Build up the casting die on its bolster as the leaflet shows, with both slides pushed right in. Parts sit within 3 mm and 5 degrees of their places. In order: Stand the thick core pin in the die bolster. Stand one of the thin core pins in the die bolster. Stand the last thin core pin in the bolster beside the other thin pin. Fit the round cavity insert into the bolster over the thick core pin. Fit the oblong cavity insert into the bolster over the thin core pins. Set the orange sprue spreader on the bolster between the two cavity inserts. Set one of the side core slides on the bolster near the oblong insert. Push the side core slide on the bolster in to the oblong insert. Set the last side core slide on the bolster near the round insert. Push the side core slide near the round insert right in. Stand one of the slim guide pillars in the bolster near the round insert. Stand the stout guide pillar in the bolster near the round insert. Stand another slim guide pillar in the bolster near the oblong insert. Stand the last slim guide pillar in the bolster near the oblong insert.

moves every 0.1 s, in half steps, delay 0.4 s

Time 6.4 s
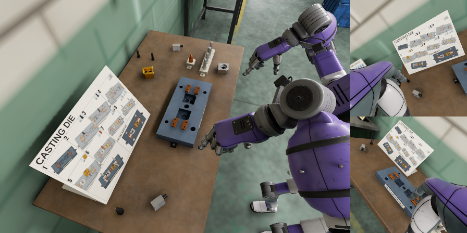C556 R579638393500600500400500497071t515488623i516604624m506544581r490540575e648640427 L530620308500600500600500503072t515512623i515394624m506456574r490460566e573594238

hold
R498502499498500499500
R496502499
R494504500496500501500e496506499
R490504499496500501500e496508501
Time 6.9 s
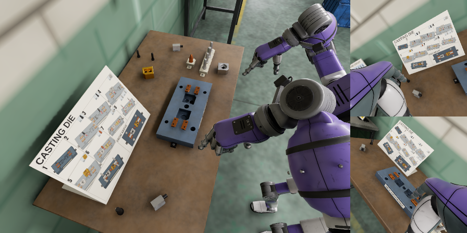C556 R579638393500600500400500497072t515488623i515605624m506544575r490540566e648640427 L530620308500600500600500503072t515512623i515394624m506456574r490460566e573594238

R490506497496498501500e492508500
R488506497494498500500e491514502
R487506496491498502500e490512499
R485508495491498502500e490514499
R485510495491498502500e488516498
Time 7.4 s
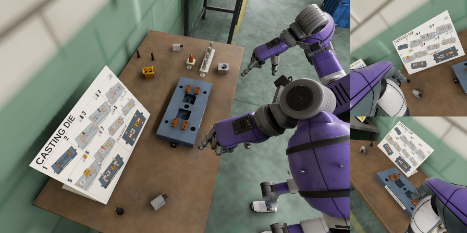C556 R577640393500600497400500497072t515488623i515606624m506544575r490540566e647641427 L530620308500600500600500503072t515512623i515394624m506456574r490460566e573594238

R481510494492498500500e487512500
R479510494492498500500e485510500
R478510491489498501500e482518499
R476510489489498501500e484516499
R474510488489496501500e482514499
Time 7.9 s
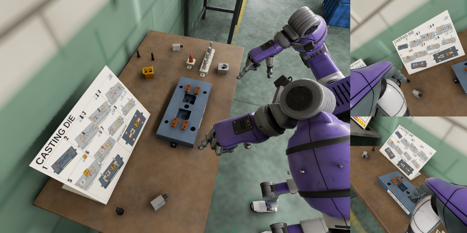C556 R572642391500599488400499495072t515488623i515606624m506544575r490540566e644645427 L530620308500600500600500503072t515512623i515394624m506456574r490460566e573594238

R473512486489496501500e478516498
R469512485489496501500e476514497
R468512482489496501500e474512496
R466512480491496502500e471514498
R467512478491494502500e470512497
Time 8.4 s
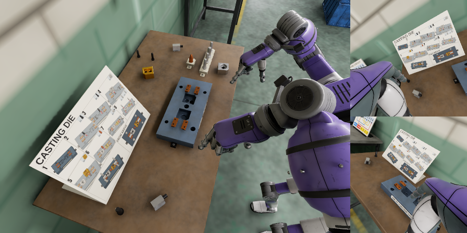C556 R566645388500598479400498492072t515488623i515606624m506544575r490540566e638649427 L530620308500600500600500503072t515512623i515394624m506456574r490460566e573594238

R467510478492494500500e470508497
R466510475492494500500e468506495
R464512473494494500500e468506495
R464512473494494500500e468504495
R464510473496494501500e464504494
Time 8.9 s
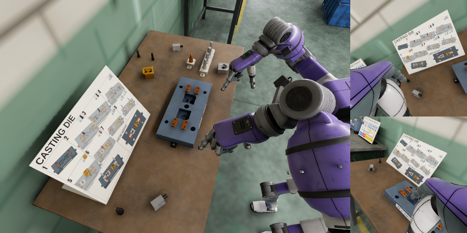C556 R557648382501595470401497487072t515488623i515606624m506544575r490540566e631651426 L530620308500600500600500503072t515512623i515394624m506456574r490460566e573594238

R465510471498494499500e462500493
R467510471498496499500e468494495
R465510471498496499500e468494495
R466510473500496500500e470490495
R468510476502496501500e474484496
